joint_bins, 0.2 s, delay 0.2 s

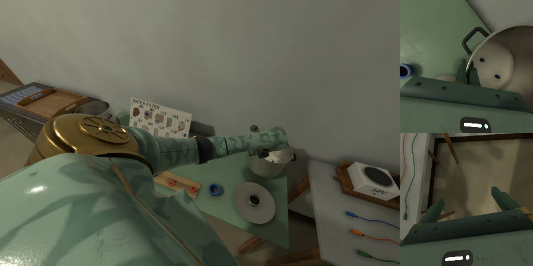R joints -22 39 23 129 49 -103 -97, 336 -512 248, 42 -43 -80, -71 -70 1, 110. L joints 48 14 -42 62 50 -111 -53, 572 251 150, 17 34 -93, 90 -43 0, 5. Torso joints 410. Base. Head 52 44. Camera 94 64 730, 44 56 -70, 79 -62 0

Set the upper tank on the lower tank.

128 128 128 128 128 128 128 255 110 148 139 181 150 97 128 0 128 128 128 128 128 128
